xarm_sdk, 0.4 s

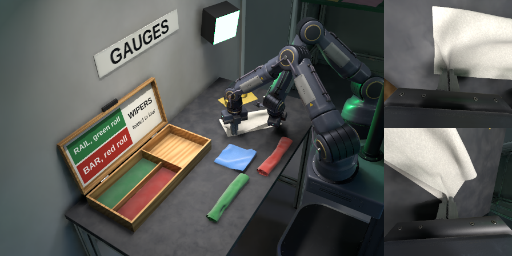R 389 -111 21, 7 -54 -84, 9 -83 55, 2. L 535 49 15, 0 0 -100, -67 -74 0, 2. Base. Camera -94 1193 1068, 48 -63 -62, -82 -56 -7
right.set_servo_cartesian([388.9, -111.3, 21.5, 146.9, -0.6, 6.3])
right.set_gripper_position(14)
left.set_servo_cartesian([534.9, 49.3, 15.0, 179.9, -0.1, -41.9])
left.set_gripper_position(19)
base.move(0.0, 0.0, 0.0)

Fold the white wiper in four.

right.set_servo_cartesian([388.6, -112.7, 22.0, 147.0, -0.1, 6.0])
right.set_gripper_position(107)
left.set_servo_cartesian([535.7, 50.5, 14.2, 180.3, 0.0, -41.9])
left.set_gripper_position(0)
